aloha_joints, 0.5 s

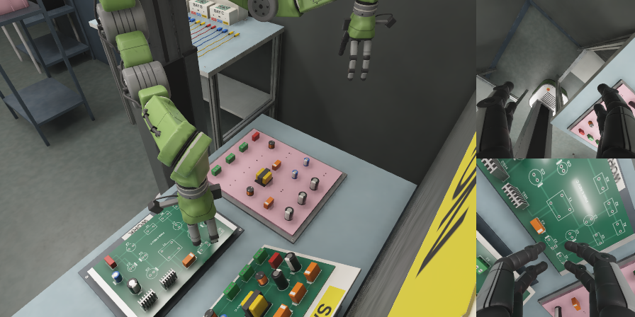R joints 22 -1 44 63 131 132 -42, 491 -362 64, 0 -1 -100, -88 48 0, 28, tips 18 -22 146, 18 22 146, -18 22 147, -18 -22 146. L joints 14 -17 78 57 106 164 -138, 473 294 191, 0 0 -100, 64 -77 0, 126, tips 18 74 147, 18 -74 147, -18 -74 147, -18 74 147. Torso joints 821. Base. Camera 829 -576 682, -49 50 -71, 73 68 -3
[0.243, -0.296, 1.367, 0.993, 1.845, 2.864, -2.414, 1.00, 0.018, 0.074, 0.147, 0.018, -0.074, 0.147, -0.018, -0.074, 0.147, -0.018, 0.074, 0.147, 0.378, -0.025, 0.765, 1.092, 2.292, 2.306, -0.728, 0.22, 0.018, -0.022, 0.146, 0.018, 0.022, 0.146, -0.018, 0.022, 0.147, -0.018, -0.022, 0.146, 0.821, 0.000, 0.000, 0.000]

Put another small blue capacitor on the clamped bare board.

[0.244, -0.297, 1.367, 0.993, 1.845, 2.864, -2.414, 1.00, 0.018, 0.074, 0.147, 0.018, -0.074, 0.147, -0.018, -0.074, 0.147, -0.018, 0.074, 0.147, 0.147, 0.041, 0.598, 1.234, 2.234, 2.392, 0.406, 0.23, 0.018, -0.022, 0.147, 0.018, 0.022, 0.146, -0.018, 0.021, 0.147, -0.018, -0.022, 0.146, 0.821, 0.000, 0.000, 0.000]
